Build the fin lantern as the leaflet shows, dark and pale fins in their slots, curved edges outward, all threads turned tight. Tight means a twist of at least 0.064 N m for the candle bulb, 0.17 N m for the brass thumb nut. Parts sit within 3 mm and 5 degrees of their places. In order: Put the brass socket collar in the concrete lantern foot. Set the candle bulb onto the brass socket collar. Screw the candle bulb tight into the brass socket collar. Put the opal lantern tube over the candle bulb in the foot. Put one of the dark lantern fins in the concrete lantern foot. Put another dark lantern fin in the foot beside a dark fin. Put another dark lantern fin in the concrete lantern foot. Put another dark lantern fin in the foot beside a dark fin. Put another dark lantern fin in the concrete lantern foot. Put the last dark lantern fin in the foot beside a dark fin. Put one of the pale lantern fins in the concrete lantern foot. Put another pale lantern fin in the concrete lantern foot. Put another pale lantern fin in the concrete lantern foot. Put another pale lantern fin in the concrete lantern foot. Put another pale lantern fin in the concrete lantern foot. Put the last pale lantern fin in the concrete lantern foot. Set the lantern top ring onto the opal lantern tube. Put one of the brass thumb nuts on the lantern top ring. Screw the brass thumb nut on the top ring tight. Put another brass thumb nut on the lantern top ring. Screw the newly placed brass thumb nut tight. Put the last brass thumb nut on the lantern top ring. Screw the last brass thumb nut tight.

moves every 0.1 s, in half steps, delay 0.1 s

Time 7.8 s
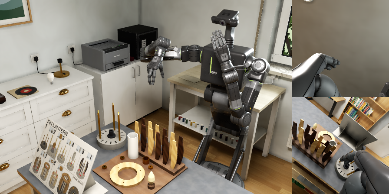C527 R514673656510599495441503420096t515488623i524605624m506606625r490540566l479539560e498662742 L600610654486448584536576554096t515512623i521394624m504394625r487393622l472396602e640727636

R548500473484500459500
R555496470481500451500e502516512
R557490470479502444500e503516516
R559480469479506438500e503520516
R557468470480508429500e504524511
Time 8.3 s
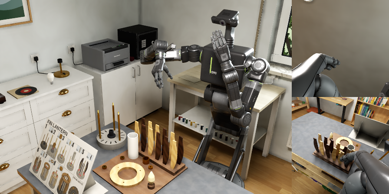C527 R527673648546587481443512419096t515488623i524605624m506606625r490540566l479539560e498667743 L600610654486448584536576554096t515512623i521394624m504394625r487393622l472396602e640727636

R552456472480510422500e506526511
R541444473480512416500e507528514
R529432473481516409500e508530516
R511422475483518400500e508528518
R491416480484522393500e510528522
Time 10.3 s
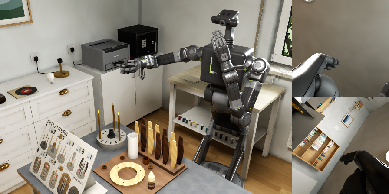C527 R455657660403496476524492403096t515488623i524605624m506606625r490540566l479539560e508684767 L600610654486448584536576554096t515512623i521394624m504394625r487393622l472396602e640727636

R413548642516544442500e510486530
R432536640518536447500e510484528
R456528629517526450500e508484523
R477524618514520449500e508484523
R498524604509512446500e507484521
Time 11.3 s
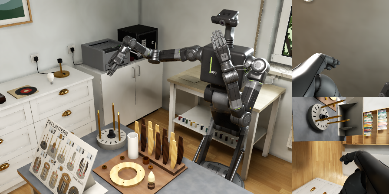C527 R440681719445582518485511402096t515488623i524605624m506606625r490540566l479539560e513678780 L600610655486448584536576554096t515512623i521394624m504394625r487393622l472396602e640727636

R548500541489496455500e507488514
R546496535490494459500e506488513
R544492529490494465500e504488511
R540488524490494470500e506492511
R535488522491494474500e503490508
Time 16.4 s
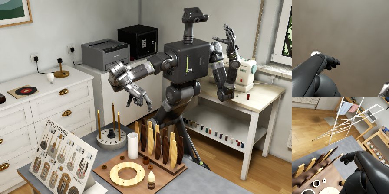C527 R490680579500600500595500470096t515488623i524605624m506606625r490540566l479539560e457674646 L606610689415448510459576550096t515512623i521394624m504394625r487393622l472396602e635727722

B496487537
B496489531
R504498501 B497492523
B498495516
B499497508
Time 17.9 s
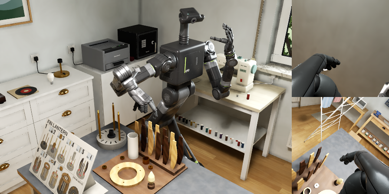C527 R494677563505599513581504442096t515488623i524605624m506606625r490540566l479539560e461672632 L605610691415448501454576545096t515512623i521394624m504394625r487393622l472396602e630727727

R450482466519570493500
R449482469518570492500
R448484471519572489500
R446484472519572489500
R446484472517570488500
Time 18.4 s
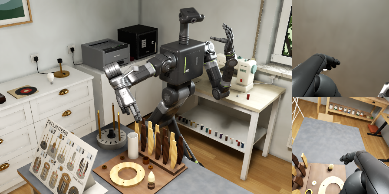C527 R481673555524594522533513407096t515488623i524605624m506606625r490540566l479539560e461668631 L605610691415448501454576545096t515512623i521394624m504394625r487393622l472396602e630727727

R445486475515570488500
R442488478516570486500
R440488480516570484500
R438490481514570485500
R437492484514570485500
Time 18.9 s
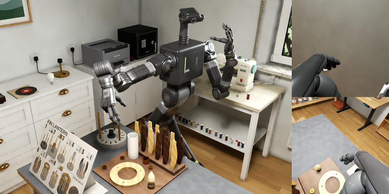C527 R466670548548587513476527407096t515488623i524605624m506606625r490540566l479539560e462664630 L605610691415448501454576545096t515512623i521394624m504394625r487393622l472396602e630727727

R436494486513572483500
R435494491511572483500
R434496493511570483500
R431498496511570483500
R430500501511572483500
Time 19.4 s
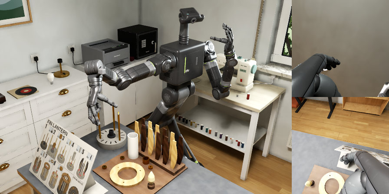C527 R449669544562578487432544441096t515488623i524605624m506606625r490540566l479539560e462660629 L605610691415448501454576545096t515512623i521394624m504394625r487393622l472396602e630727728

R430502505509572484500
R429506510507572483500
R431508513507572483500
R432508517507570485500
R437508520508566487500
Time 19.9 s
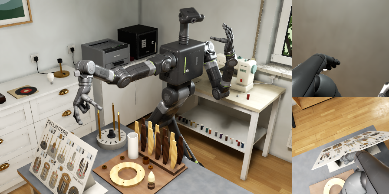C527 R430670544555570454419559494096t515488623i524605624m506606625r490540566l479539560e462657629 L604610692415448501454576545096t515512623i521394624m504394625r487393622l472396602e630727728

R446510521507560489500
R458510519506548492500
R471506514504534494500
R486502509501518497500
hold
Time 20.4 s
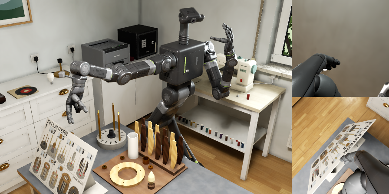C527 R417673548537569438430565530096t515488623i524605624m506606625r490540566l479539560e462652629 L604610692415448501454576545096t515512623i521394624m504394625r487393622l472396602e630727728

hold
hold
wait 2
R505498502
R508498504
hold
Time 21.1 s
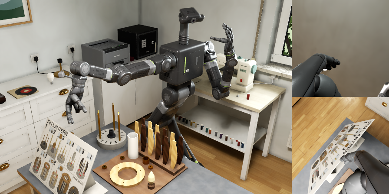C527 R417673548537569437430565530096t515488623i524605624m506606625r490540566l479539560e462653629 L604610692415448501454576545096t515512623i521394624m504394625r487393622l472396602e630727727

R505498502
hold
hold
R514494497499490503500
R527490493498476505500
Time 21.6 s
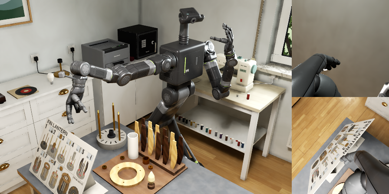C527 R417673548537569437430565530096t515488623i524605624m506606625r490540566l479539560e462654629 L604610692415448501454576545096t515512623i521394624m504394625r487393622l472396602e630727727

R544488487497460510500
R556486485496448512500
R568486483494438513500
R575486485493432515500
R576488488493428517500
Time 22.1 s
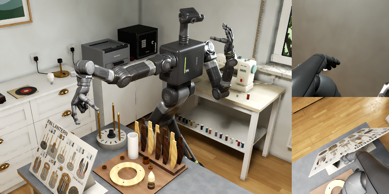C527 R430670544554571454419558495096t515488623i524605624m506606625r490540566l479539560e462656629 L604610692415448501454576545096t515512623i521394624m504394625r487393622l472396602e630727727

R578488492491428518500
R577490497491428516500
R574494500491428516500
R573494504489428518500
R573496509489430518500
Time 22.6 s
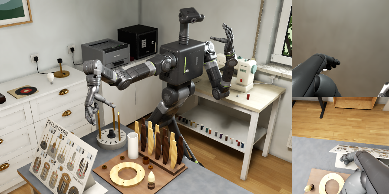C527 R451669544560579489434542437096t515488623i524605624m506606625r490540566l479539560e462661629 L605610691415448501454576545096t515512623i521394624m504394625r487393622l472396602e630727727

R574498513487428517500
R571502516487428517500
R569502516487430517500
R568504519487430517500e498510505
R567506523486428515500e496510508
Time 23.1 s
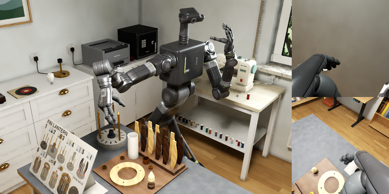C527 R466670548547587512474527407096t515488623i524605624m506606625r490540566l479539560e463664629 L605610691415448501454576545096t515512623i521394624m504394625r487393622l472396602e630727727

R564508527484428516500
R562506527484430514500
R560510528483430512500
R559512530483430512500
R557512531481430511500
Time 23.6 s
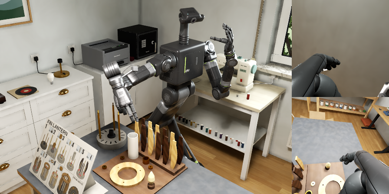C527 R482673556521595521538512408096t515488623i524605624m506606625r490540566l479539560e463669630 L605610691415448501454576545096t515512623i521394624m504394625r487393622l472396602e630727728

R556512534482430508500
R555512536482430508500
R553514537479430507500
R551514537479430505500
R548512536480434503500e499514504
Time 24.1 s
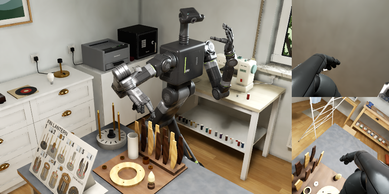C527 R494677563504599512581504441096t515488623i524605624m506606625r490540566l479539560e463673630 L605610691415448501454576545096t515512623i521394624m504394625r487393622l472396602e630727727

R541512534484442501500
R533510529487454500500
R524506521491466499500
R515502512496482499500
hold
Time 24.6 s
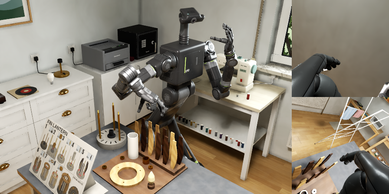C527 R502680570500600500598500480096t515488623i524605624m506606625r490540566l479539560e464677631 L605610691415448501454576545096t515512623i521394624m504394625r487393622l472396602e630727727

hold
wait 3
R500496500
hold
hold
hold
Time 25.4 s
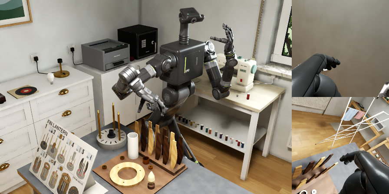C527 R502680570500600500598500480096t515488623i524605624m506606625r490540566l479539560e464676631 L605610691415448501454576545096t515512623i521394624m504394625r487393622l472396602e630727727

hold
R504498499499502503500
R508496493498506505500
R513496487497510510500
R516496480496516512500
R521498474493520515500
R523496469489524518500
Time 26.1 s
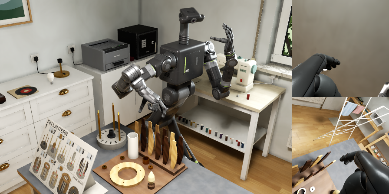C527 R504679566493600498596506472096t515488623i524605624m506606625r490540566l479539560e463672630 L605610691415448501454576545096t515512623i521394624m504394625r487393622l472396602e630727727

R526494464486528520500e503472490
R528494459482532521500e503468490
R531492455476532521500e503462490
R532490453471532521500e502458493
R532484451464530519500
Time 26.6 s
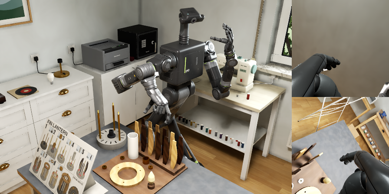C527 R509679557475596489584516449096t515488623i524605624m506606625r490540566l479539560e464665628 L605610691415448501454576545096t515512623i521394624m504394625r487393622l472396602e630727727

R534484450459528516500
R539482453454522514500
R542482456451514511500e503446501
R546482463450506509500e502440506
R548484475453496504500e501438510
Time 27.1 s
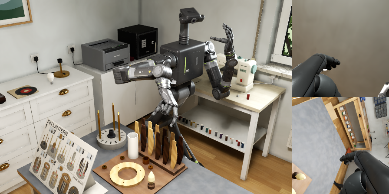C527 R517675543458584465569505428096t515488623i524605624m506606625r490540566l479539560e464651627 L605610691415448501454576545096t515512623i521394624m504394625r487393622l472396602e630727727

R555494487456488500500e502444512
R556498496460478495500e503440516
R557504506467470490500e503440520
R551500514477462483500e498446526
R546494516486458477500e493454530
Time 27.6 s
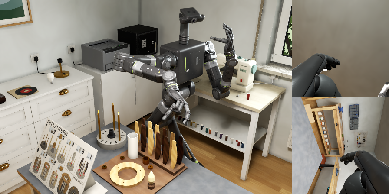C527 R530673538465565433577478440096t515488623i524605624m506606625r490540566l479539560e465634631 L605610691415448501454576545096t515512623i521394624m504394625r487393622l472396602e630727727

R537484517492458475500e491464529
R527476518499458477500e490476527
R520472521505458479500e486486526
R510474522511460482500e484494522
R498476526514462487500e484498520
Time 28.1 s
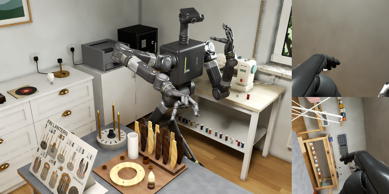C527 R540669542505564423587459472096t515488623i524605624m506606625r490540566l479539560e463626638 L605610691415448501454576545096t515512623i521394624m504394625r487393622l472396602e630727727

R487486530519466493500e485502518
R476496534523470500500e485504518
R464504536527474505500e485506518
R454510537530480509500e486506515
R443516539534484512500e488506515
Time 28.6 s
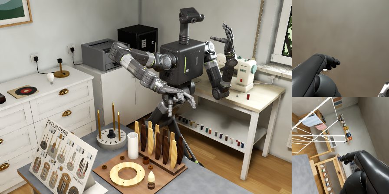C527 R536667550528575440590458490096t515488623i524605624m506606625r490540566l479539560e459626643 L605610691415448501454576545096t515512623i521394624m504394625r487393622l472396602e630727727

R438520540535488515500e488506515
R433522540536492517500e489506512
R433522538534496520500e491506510
R432522536532500521500e491506510
R434520535532504519500e492506509
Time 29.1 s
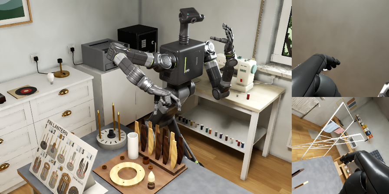C527 R518674562520593470596476488096t515488623i524605624m506606625r490540566l479539560e455628647 L605610691415448501454576545096t515512623i521394624m504394625r487393622l472396602e630727727

R438516534529506517500e492506509
R443512530527506518500e496506506
R450510528524506515500e495506504
R459508523519504512500e496506501
R469506519517504511500e498504501
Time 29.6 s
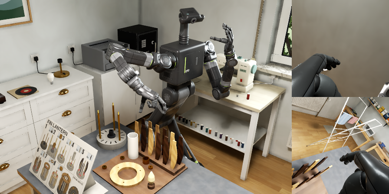C527 R503678570506599491598492480096t515488623i524605624m506606625r490540566l479539560e454629649 L604610692415448501454576545096t515512623i521394624m504394625r487393622l472396602e630727727

R479504513511504509500e499504498
R488500508506502506500
hold
R501498502
hold
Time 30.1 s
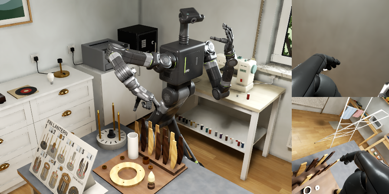C527 R497680573500600500597500477096t515488623i524605624m506606625r490540566l479539560e453629650 L604610692415448501454576545096t515512623i521394624m504394625r487393622l472396602e630727727

hold
R494498506502502499500t500501500i500498501m500499500
R481498513502506499500t500504501i500495501m500498500
R474496515500506500500t500515504i499490503m500492501r500500498l500500498
R474496515498506501500t500503501i500495500m500496500r499500500l500499500
R475498515500506500500t500503500i500498500m500496500
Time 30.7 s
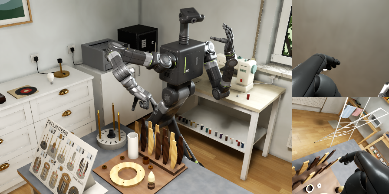C527 R493680575500600500597500474094t515492624i524600626m506604625r490540566l479539560e452628653 L605610691415448501454576545096t515512623i521394624m504394625r487393622l472396602e630727727

R475498515500506500500t500499499i500501499m500496500r500500501l500500501
R475498515500504500500
R474498515500506500500t500504500i500502498m500496500
R472498516500506500500t500501499i501498498m500496500
R472498516501506502500t500503499m500496499
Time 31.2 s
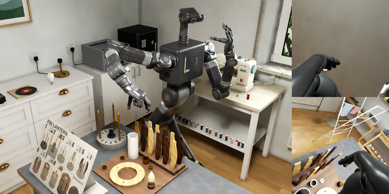C527 R486680579501600500595499470084t515497625i523596627m506597626r490540566l478539560e450626659 L604610692415448501454576545096t515512623i521394624m504394625r487393622l472396602e630727727

R472498516501506502500t500503500i500495499m500496500
R470498517500506500500t500504500m500495500
R466498518500508500500t500505500i500496500m500495500
R464498519502508499500t500507500i500496500m500495500
R463498521500508500500t500504500i500496500m500495500e491504524
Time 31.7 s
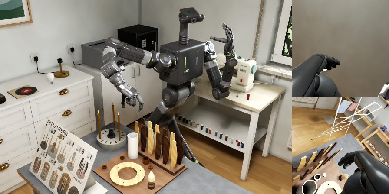C527 R477680583500600500593500464072t515502625i524590626m506590625r490540566l478539560e449625665 L604610692415448501454576545096t515512623i521394624m504394625r487393622l472396602e630727727

R463498521500508500500t500504500i500496500m500495500e491506524
R463498521501508502500t500504500i500495500m500495500e493504523
R468498517501506502500m500496500
R482498510500504500500t500504500i500497500
R497498503t500505500i500498500m500497500r500500499
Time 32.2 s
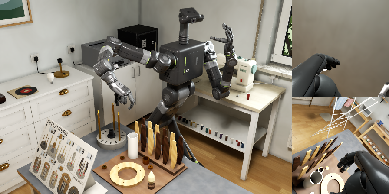C527 R467680588500600500591500458059t515509625i524583626m506583625r490540566l478539560e447625671 L604610692415448501454577545096t515512623i521394624m504394625r487393622l472396602e630727727

Rt501514499i500493500m500493499r500500497l501500498
Rt500501500i500499500m500499500r500501500l501500500
Ri500501500m500502500r500500501
Rl500500501
B500500502
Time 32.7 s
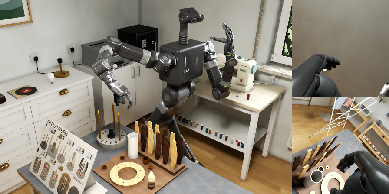C527 R466680588501600500590499457049t515515624i524580626m506579625r490540566l479539559e447626672 L604610692415448501454576545096t515512623i521394624m504394625r487393622l472396602e630727727

B500500511
B499501528
R504498499 B499502544
B499503554
B499502553
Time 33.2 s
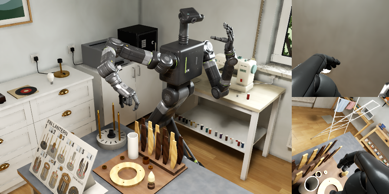C527 R480680580501600500594499466054t515512625i524581626m506581625r490540566l479539560e455626659 L607610697415448493449577540096t515512623i521394624m504394625r487393622l472396602e630727736

B499502544
B500501529
hold
hold
hold
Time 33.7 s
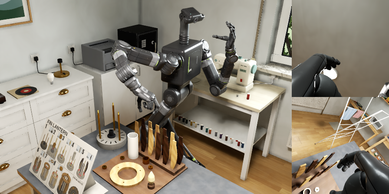C527 R498680573501600500597500477054t515512625i524581626m506581625r490540566l479539560e461625650 L611610703417448483445576534096t515512623i521394624m504394625r487393622l472396602e629727743

hold
hold
hold
hold
hold
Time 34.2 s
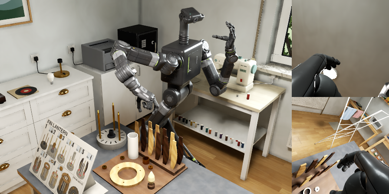C527 R498680573501600500597499477054t515512625i524581626m506581625r490540566l479539560e461626650 L611610703417448483445576534096t515512623i521394624m504394625r487393622l472396602e629727743

R484498522
R466498541
R457496548
R466498543501500502500
R481498525
